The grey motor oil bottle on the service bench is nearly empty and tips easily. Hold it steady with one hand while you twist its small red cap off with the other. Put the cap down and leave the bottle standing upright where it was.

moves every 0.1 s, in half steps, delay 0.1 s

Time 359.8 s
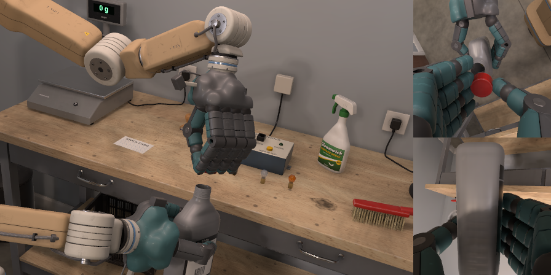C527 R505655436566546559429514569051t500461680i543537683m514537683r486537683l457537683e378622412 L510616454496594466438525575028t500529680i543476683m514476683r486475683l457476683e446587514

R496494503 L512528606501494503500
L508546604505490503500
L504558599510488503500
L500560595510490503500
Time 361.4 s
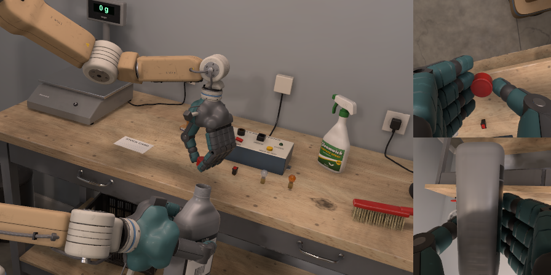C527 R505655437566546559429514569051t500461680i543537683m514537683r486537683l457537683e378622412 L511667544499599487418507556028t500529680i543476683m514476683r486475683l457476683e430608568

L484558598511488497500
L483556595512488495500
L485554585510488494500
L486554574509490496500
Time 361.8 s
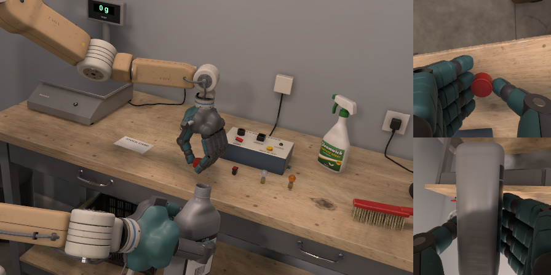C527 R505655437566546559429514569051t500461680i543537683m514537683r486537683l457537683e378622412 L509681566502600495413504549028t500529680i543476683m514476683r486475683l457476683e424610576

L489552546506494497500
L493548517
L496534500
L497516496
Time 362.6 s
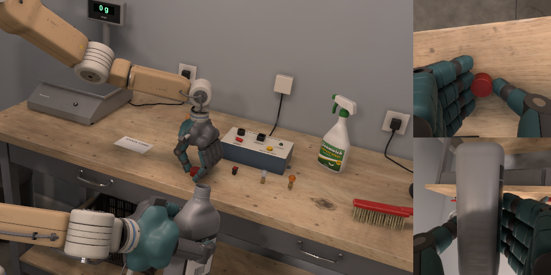C527 R505655437566546559429514569051t500461680i543537683m514537683r486537683l457537683e378622412 L508695575504600499411504546028t500529680i543475683m514475683r486475683l457476683e422612575

L495500497498500499500t500483494i500508497m500509497r500509497l500508497
Lt500494498i500503499m500503499r500503499l500503499
L495502497t500501500i500499500m500499500r500499500l500499500
Lt500501500i500499500m500499500r500499500l500499500
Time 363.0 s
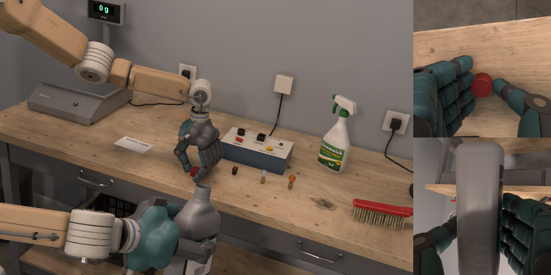C527 R505655437566546559429514569051t500461680i543537683m514537683r486537683l457537683e378622412 L508695575504600498411504546029t500530679i543475683m514475683r486475683l457475683e423612575

Lt500502500i500498500m500498500r500498500l500498500
Lt500502500i500498500m500498500r500498500l500498500
R496494500 L494498499t500507501i500494500m500493500r500493500l500494500
L492484498t500515501i500489500m500488500r500487500l500489500
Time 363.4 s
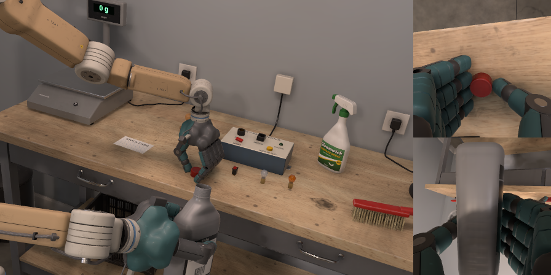C527 R505655437566546559429514569051t500461680i543537683m514537683r486537683l457537683e378622412 L508695575504600498411504546033t500531679i543472684m514472684r486472684l457472684e423611575

L491464495t500523501i500484500m500484500r500481499l500485500
L493432478498504499500t500522501i500483500m500483500r500482500l500483500
L493412458496508503500i500486500m500486500r500486500l500486500
L495410432495512504500t500508500
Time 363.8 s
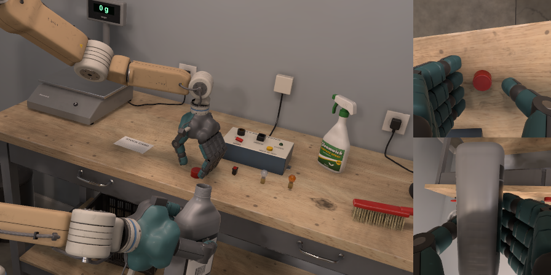C527 R505655437566546559429514569051t500461680i543537683m514537683r486537683l457537683e378622412 L507686572504600498412505548071t500550680i543454684m514454684r486454684l457454684e421611578

L498416410494516503500
L501420399492518502500
L502424397493520501500
L505426396492520498500
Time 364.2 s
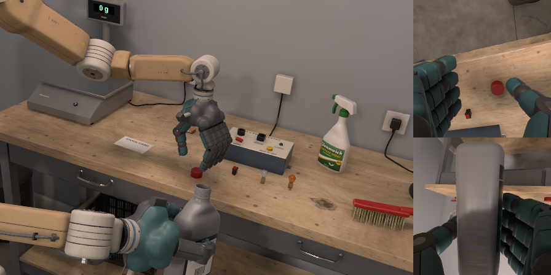C527 R505655437566546559429514569051t500461680i543537683m514537683r486537683l457537683e378622412 L508668553502600493419506558081t500555680i543448684m514448684r486448684l457448684e423610576

L505428396488520496500
L505428396489518494500
L505430396489518494500
L505430396490518493500
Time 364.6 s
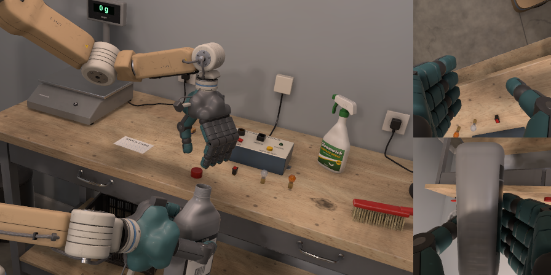C527 R505655437566546559429514569051t500461680i543537683m514537683r486537683l457537683e378622412 L510653530505599486428513569081t500555680i543448684m514448684r486448684l457448684e429609568

L502430397490518493500
L501430399492518494500
L500430398492516494500
L497432399491516491500
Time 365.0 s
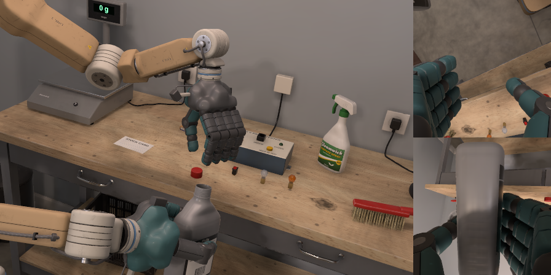C527 R505655437566546559429514569051t500461680i543537683m514537683r486537683l457537683e378622412 L512639508507597479439521577081t500555680i543448684m514448684r486448684l457448684e435607555

L495432398491516491500
L493434397491516491500
L493436394491516491500
L489442392493516492500
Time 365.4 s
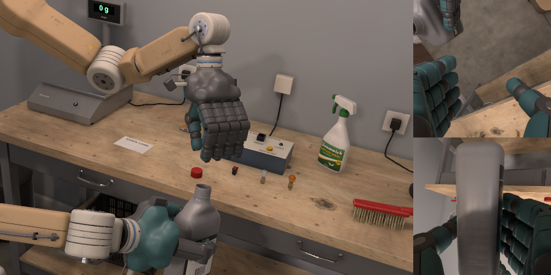C527 R505655437566546559429514569051t500461680i543537683m514537683r486537683l457537683e378622412 L511625484511595472451530582081t500555680i543448684m514448684r486448684l457448684e440603540

L486448389495516493500
L482466384500516491500
L479484385505516491500
L479500407509512491500
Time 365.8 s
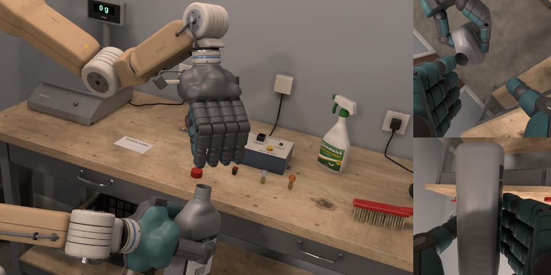C527 R505655437566546559429514569051t500461680i543537683m514537683r486537683l457537683e378622412 L509616459512594469463533587081t500555680i543448684m514448684r486448684l457448684e442598521

L480508435511508492500
L487506468506506497500
L493500492
L497498505
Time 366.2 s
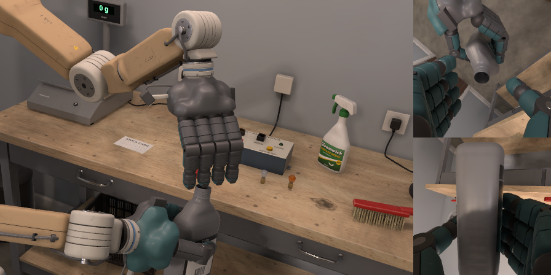C527 R505655436566546559429514569051t500461680i543537683m514537683r486537683l457537683e378622412 L506618447514596475470528591081t500555680i543448684m514448684r486448684l457448684e439596507

hold
hold
L496496500
L496502498t500494500i500505500m500505500r500505500l500505500
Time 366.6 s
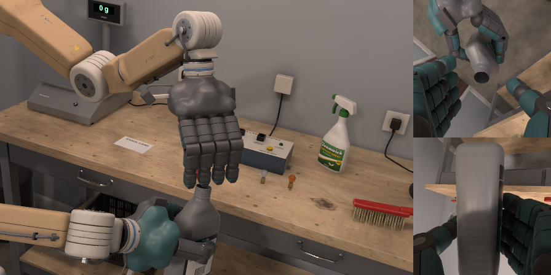C527 R505655437566546559429514569051t500461680i543537683m514537683r486537683l457537683e378622412 L507618447514596474470529591081t500555680i543448684m514448684r486448684l457448684e439596507

L497510496501498498500t500489500i500511500m500511500r500511500l500511500
L498522492t500488500i500512500m500512500r500512500l500512500
L499534488501498498500t500488500i500512500m500512500r500512500l500512500
L498536490503498499500t500488500i500513500m500513500r500513500l500513500
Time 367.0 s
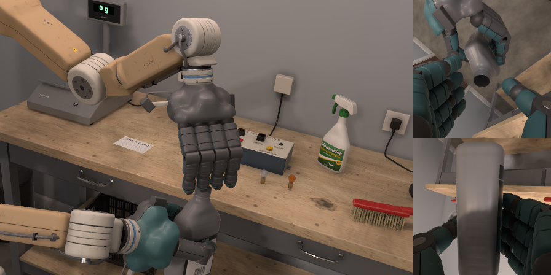C527 R505655437566546559429514569051t500461680i543537683m514537683r486537683l457537683e378622412 L507622446515596475469528591063t500547680i543458684m514458684r486458684l457458684e438598507

L498526492t500488500i500513500m500513500r500513500l500513500
L498514495t500488500i500513500m500513500r500513500l500513500
L497502496t500487500i500513500m500513500r500513500l500513500
Lt500487500i500506500m500506500r500506500l500506500
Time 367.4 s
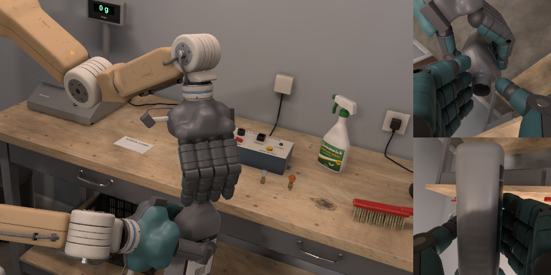C527 R505655437566546559429514569051t500461680i543537683m514537683r486537683l457537683e378622412 L508628445515596476469527591035t500535681i543474684m514474684r486474684l457474684e436600505

Lt500488500i500506500m500506500r500506500l500506500
Lt500496499i500502499m500503499r500503499l500502499
Lt500489495i500506497m500507497r500507497l500506497
Lt500480491i500510496m500511496r500511496l500510496
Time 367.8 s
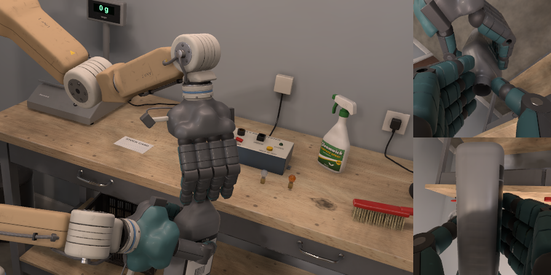C527 R505655437566546559429514569051t500461680i543537683m514537683r486537683l457537683e378622412 L508628444515596476469527591025t500529681i543478684m514478684r486478684l457478684e436600505

L496496500t500478490i500510496m500511496r500511496l500510496
Lt500476490i500512496m500512496r500512496l500512496
Lt500477491
hold
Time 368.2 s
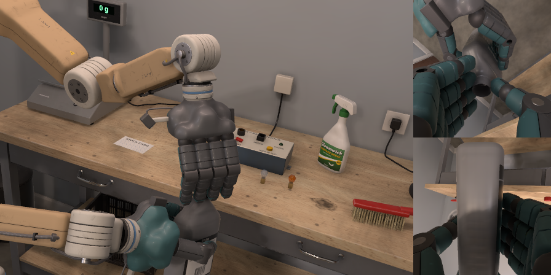C527 R505655437566546559429514569050t500461680i543537683m514537683r486537683l457537683e378622412 L508628444515596476469528591022t500527680i543479683m514479683r486479683l457479683e436600505

Rt500510499i500494499m500494499r500495500l500496500
R494496499t500499500i500499500m500499500r500499500l500499500
Ri500501500m500501500r500501500l500501500
Rt500499500i500501500m500501500r500501500l500501500
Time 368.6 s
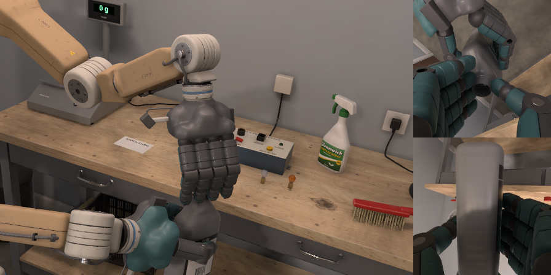C527 R505655437566546559429514569053t500459680i543538683m514538683r486538683l457538683e378622412 L508628444515596476469528591022t500527680i543479683m514479683r486479683l457479683e436600505

Rt500499500i500502500m500502500r500502500l500502500
Rt500498500i500503500m500503500r500503500l500503500
R488492493t500491500i500508500m500508500r500509500l500509500
R474490481t500484500i500513500m500513500r500515500l500517500
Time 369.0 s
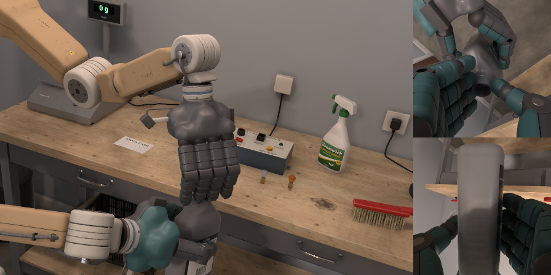C527 R505655436566546559429514569058t500457680i543541683m514541683r486541683l457541683e378622412 L508628444515596476469528591022t500528680i543479683m514479683r486479683l457479683e436600505

R458486464t500481500i500517500m500517500r500518500l500519500
R442482447t500484500i500514500m500514500r500515500l500515500 Lt500482493i500509497m500510497r500510497l500509497
R433480438t500489500 L499492506502508496500t500484494m500509497r500509497l500508497
R430480436i500504500m500504500r500504500l500504500 L508492523508524493500i500508497
